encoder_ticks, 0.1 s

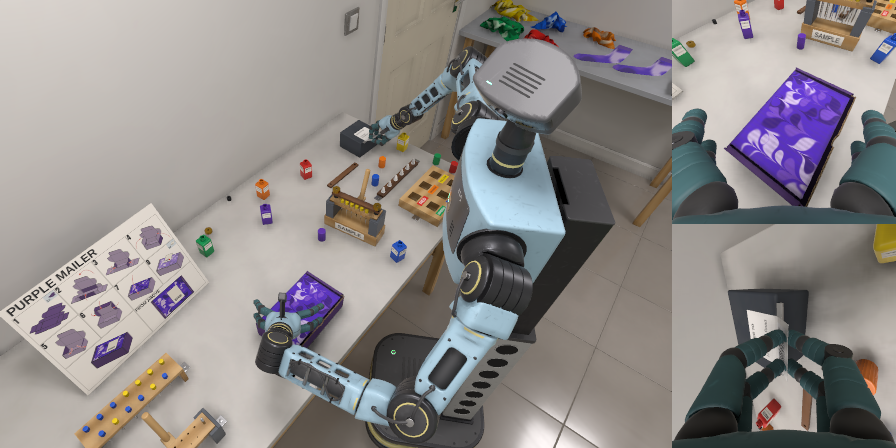R joints 34 97 -95 80 -55 -6 -8, 323 -705 89, 53 -35 -77, -65 42 -64, 0, tips 19 -6 131, 19 7 130, -19 7 130, -19 -6 130. L joints 20 37 -28 85 92 -70 14, 480 134 134, 7 -79 -61, -100 -9 0, 112, tips 19 83 121, 19 -83 121, -19 -83 121, -19 82 121. Torso joints 815. Base. Camera 296 676 1117, 8 -66 -75, -99 -15 2
2438,3151,971,2958,1424,1978,1962,0,19,-6,131,19,7,130,-19,7,130,-19,-6,130,2272,2469,1730,3020,3093,1254,2206,112,19,83,121,19,-83,121,-19,-83,121,-19,82,121,815,0,0,2048

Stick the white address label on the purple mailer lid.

2198,3152,1248,2912,1436,2132,1971,0,19,3,126,19,-2,125,-19,-2,125,-19,3,125,2273,2471,1727,3022,3095,1255,2208,112,19,83,120,19,-83,120,-19,-82,121,-19,82,120,814,0,0,2048
